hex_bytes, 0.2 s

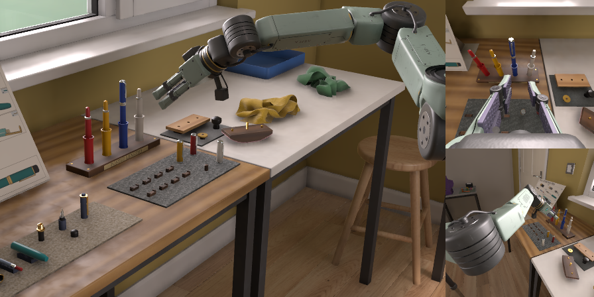R -102 519 1607, -63 67 40, 54 1 84, 32. Base. Camera 680, 1 37 93, 100 -4 0

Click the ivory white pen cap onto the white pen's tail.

59A8F0709800800800BB7800800800
